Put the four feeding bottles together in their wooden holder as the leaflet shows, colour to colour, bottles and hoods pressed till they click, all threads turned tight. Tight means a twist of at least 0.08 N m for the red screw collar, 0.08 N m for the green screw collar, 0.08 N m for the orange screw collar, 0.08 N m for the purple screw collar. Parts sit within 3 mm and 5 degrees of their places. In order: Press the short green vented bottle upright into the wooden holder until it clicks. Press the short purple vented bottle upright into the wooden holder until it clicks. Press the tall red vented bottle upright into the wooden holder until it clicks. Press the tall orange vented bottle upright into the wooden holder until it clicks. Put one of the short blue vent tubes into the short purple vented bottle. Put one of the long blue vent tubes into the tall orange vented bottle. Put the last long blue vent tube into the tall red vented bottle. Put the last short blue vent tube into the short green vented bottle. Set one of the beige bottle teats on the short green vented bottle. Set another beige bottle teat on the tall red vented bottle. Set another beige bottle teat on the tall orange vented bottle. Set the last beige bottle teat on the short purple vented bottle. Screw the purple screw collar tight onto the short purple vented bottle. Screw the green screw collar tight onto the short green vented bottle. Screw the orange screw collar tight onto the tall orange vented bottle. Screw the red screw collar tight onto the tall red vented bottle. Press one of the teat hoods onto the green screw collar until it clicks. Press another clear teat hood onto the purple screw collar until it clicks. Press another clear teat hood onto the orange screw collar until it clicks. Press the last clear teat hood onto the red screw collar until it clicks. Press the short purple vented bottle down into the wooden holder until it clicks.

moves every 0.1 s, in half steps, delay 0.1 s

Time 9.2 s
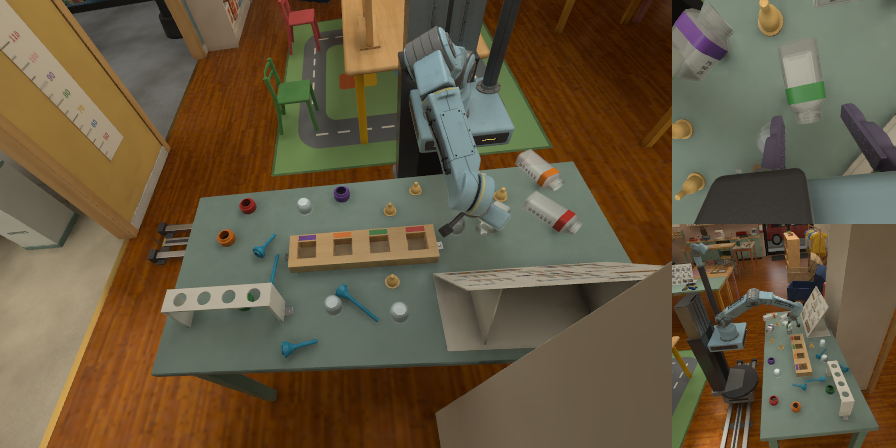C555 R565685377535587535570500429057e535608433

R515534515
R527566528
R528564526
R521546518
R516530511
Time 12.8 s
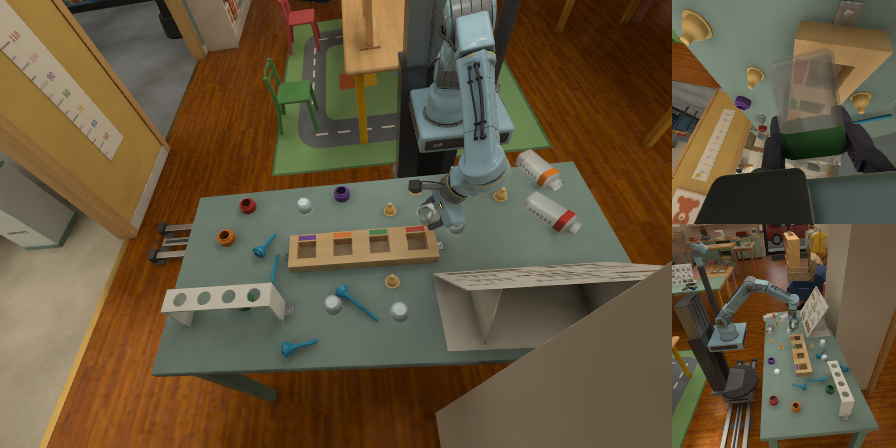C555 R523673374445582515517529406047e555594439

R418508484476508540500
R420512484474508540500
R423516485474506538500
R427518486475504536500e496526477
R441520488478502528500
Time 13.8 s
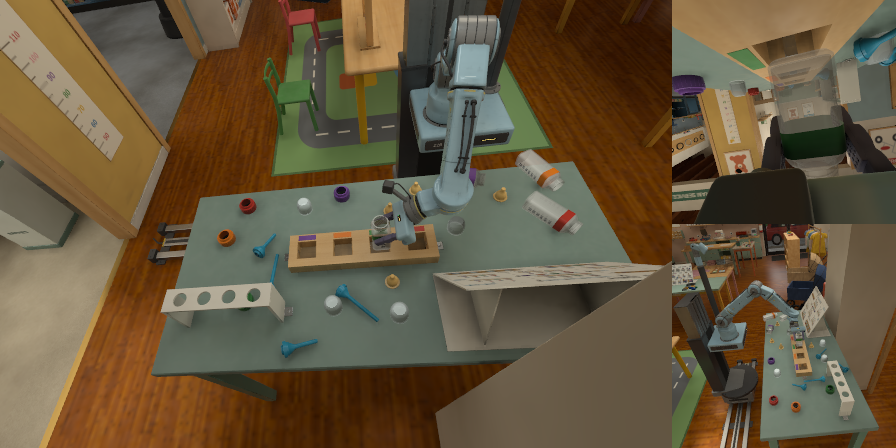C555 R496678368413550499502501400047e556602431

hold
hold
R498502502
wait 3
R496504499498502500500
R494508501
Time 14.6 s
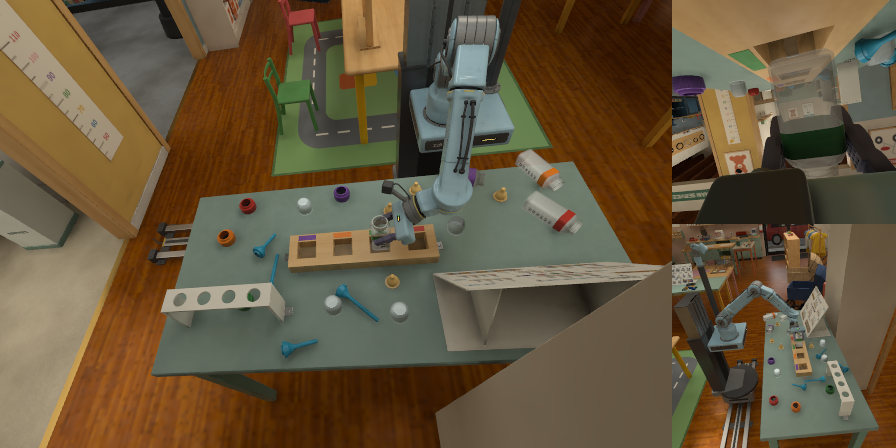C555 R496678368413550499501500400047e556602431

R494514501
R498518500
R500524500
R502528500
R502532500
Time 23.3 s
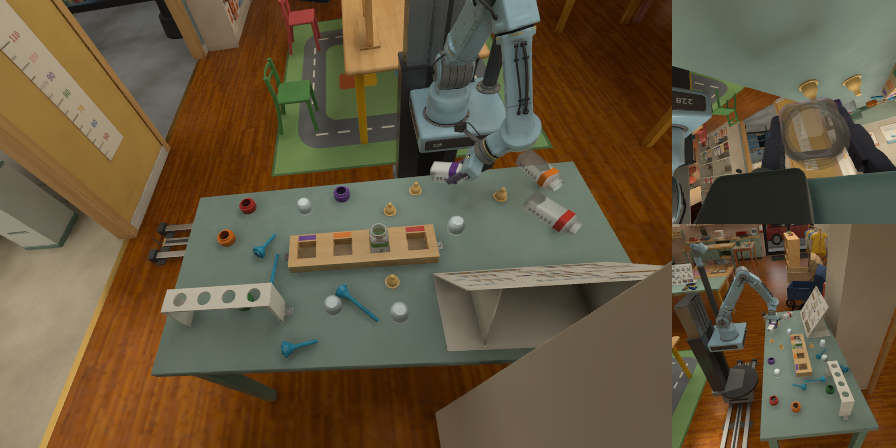C555 R550684412443580517452484414047e568579455

R410482452468522477500
R410486452469522480500
R410488452471522480500
R408490449470522478500
R410492450470520478500
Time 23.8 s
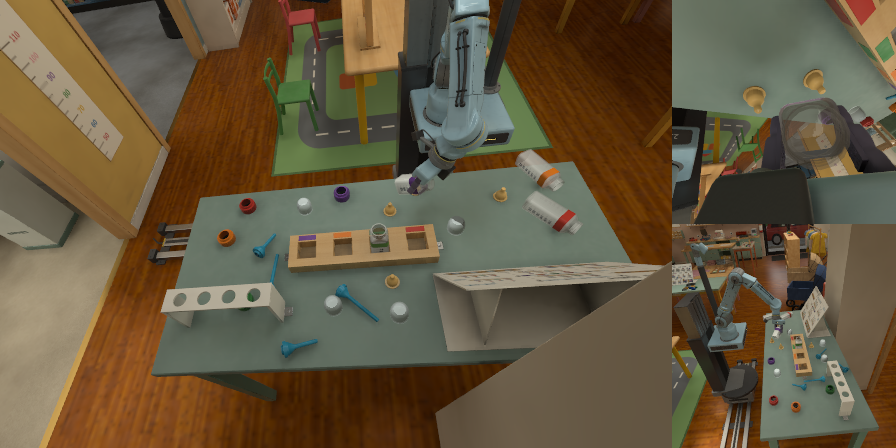C555 R527680401461592504433475430047e555578459

R410492450470520478500
R408492449470522478500
R406494449470522478500e415530506
R410496450472522478500
R408496449472522478500
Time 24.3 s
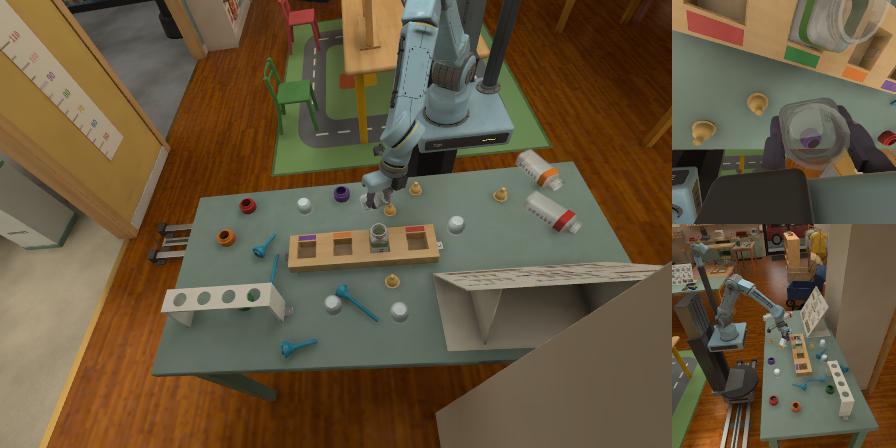C555 R499677386482596481414475455047e530586461

R410496450470522478500
R408496449470522478500
R410498450472520478500
R410500448470522478500
R408502447470522478500
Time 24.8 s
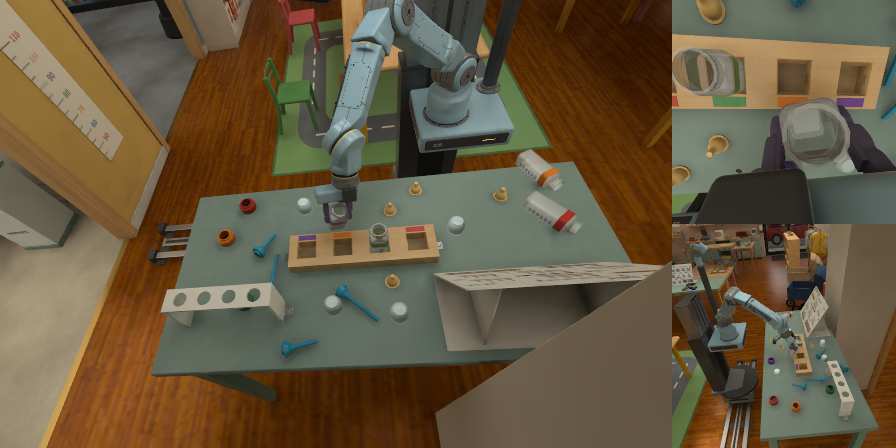C555 R473676372495590457403485480047e509601461

R416502451471520480500
R431504458477516483500
R447504469482512486500
R475504481489506492500
hold
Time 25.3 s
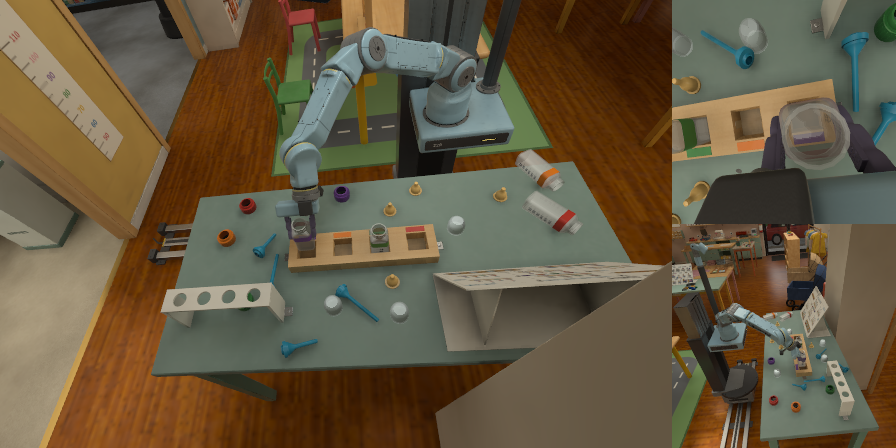C555 R454677362500580440400498497047e498616459

hold
R502500500
R500502500
R503512496502500500500
R505522495504500499500
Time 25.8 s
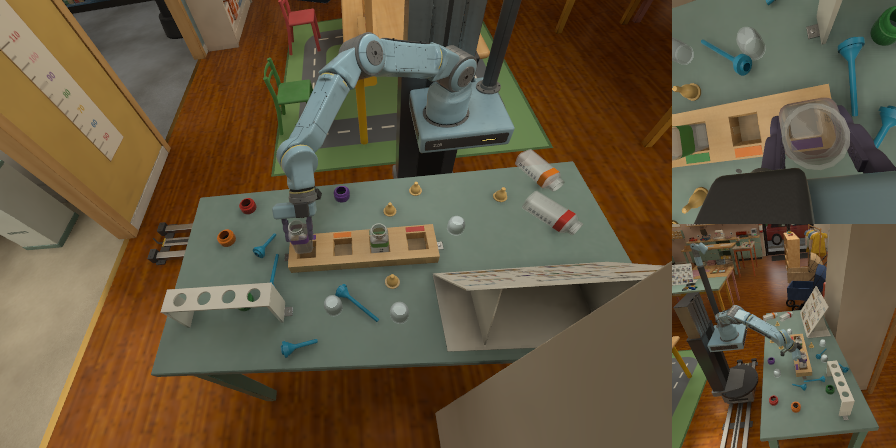C555 R454678361501579439400499498047e497618459

R505524495
R502522498
R500526500
R500528500
R500526500
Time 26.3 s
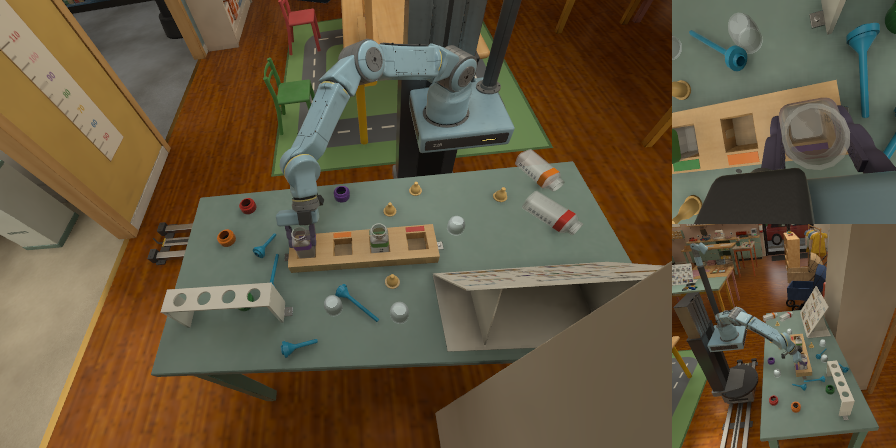C555 R454685361501580440400500498047e496621457

R500522500
R502524500502500498500
R502524500503500496500
R504534501505500495500
R504542501506500491500
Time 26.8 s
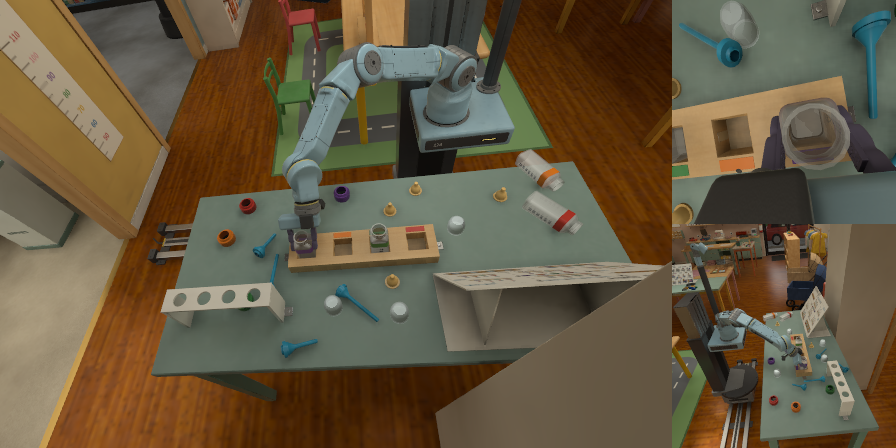C555 R455688361501580439400499498047e495623457

R502542498
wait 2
R502526500505500495500
R502510500502500498500
R502502500
R500496500
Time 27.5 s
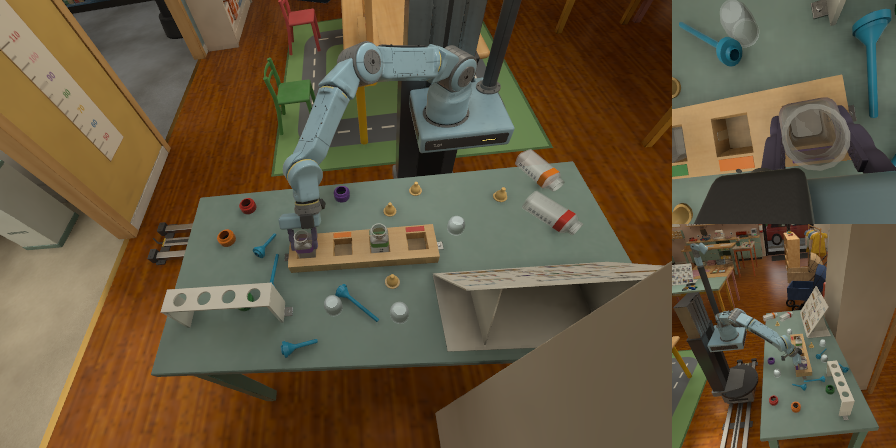C555 R455688361501580440400499498047e495622458

R500496500502500500500
hold
hold
R502500500
R502502500
R502504500
R502504500502500500510
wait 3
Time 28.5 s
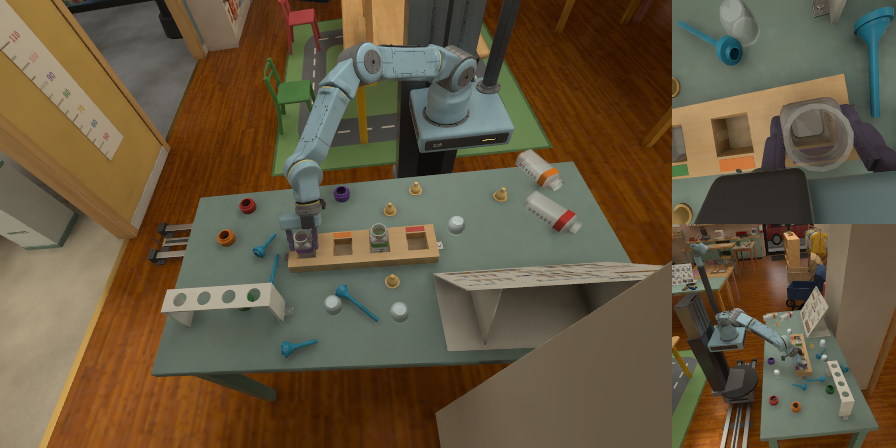C555 R455689361501580440400499498057e495622457

hold
hold
R502478509
R507452516
R509430518504498501500
R513422517508496502500
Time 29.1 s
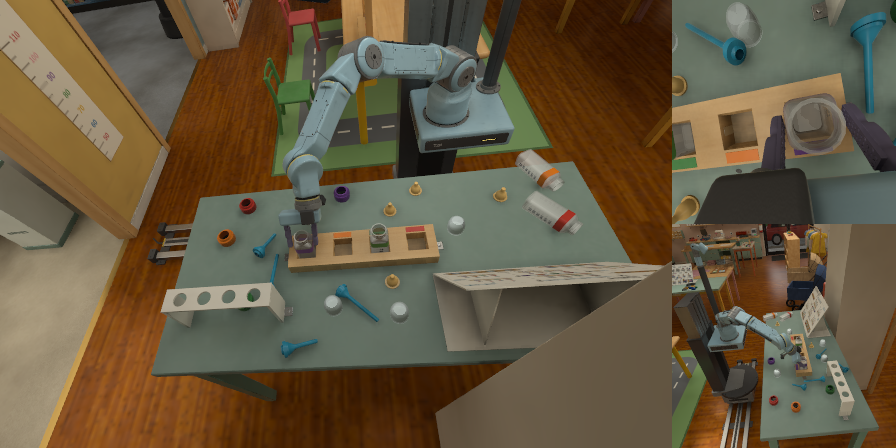C555 R456682363501580440400499498057e498616460

R528420512511494504500
R549424510515492505500
R574438508519490506500
R588452509519490508500
R598466507519492508500
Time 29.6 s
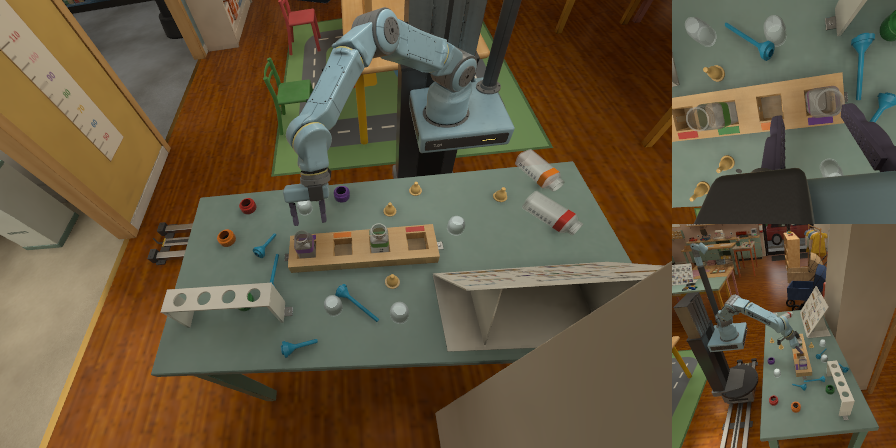C555 R469662366500588452401495490057e511600460

R604476508519492506500e559450499
R602486508519490506500
R602492508517490505500
R609498505519490506500
R606502509519490506500
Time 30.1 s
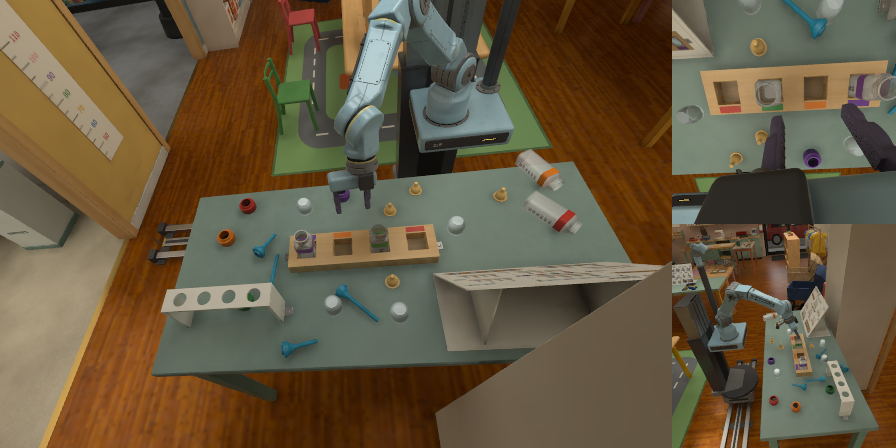C555 R498657368498595467402491481057e528588459

R603506506519490506500
R603508506519490506500
R607510505519490506500
R603512506517492505500
R603514506517490505500
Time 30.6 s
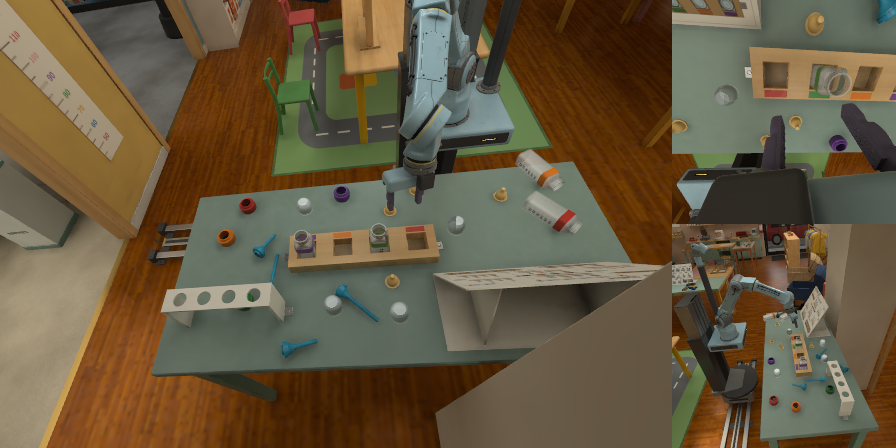C555 R527659370494599485405490471057e544584454

R605514506519490506500
R605518506519490506500
R605520504519490508500
R603520506519490508500
R601520506517492505500e541520467
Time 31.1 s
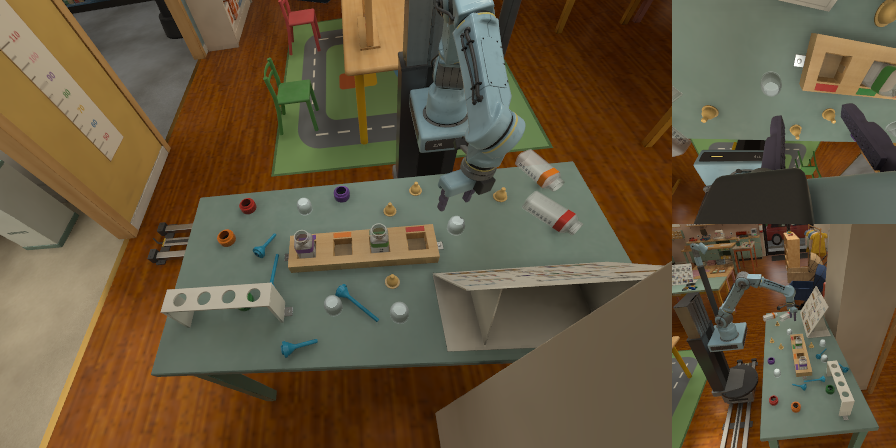C555 R555663372489599501409490461057e558586447

R603524506519492506500
R603524504519490506500
R601524506517490505500
R599526505517490505500
R601528506519490506500
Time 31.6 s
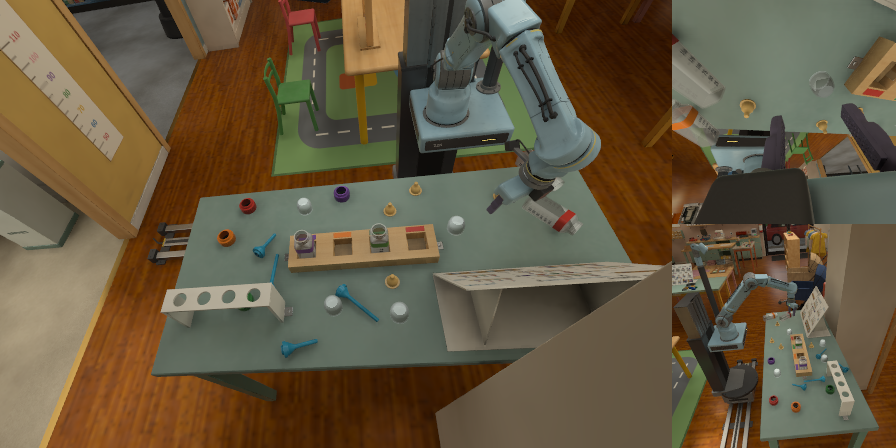C555 R581669373483597515412492452057e569592439

R601530506519490506500
R599530505517492505500
R601532504519492506500
R599536505519490508500
R589536505517490505500
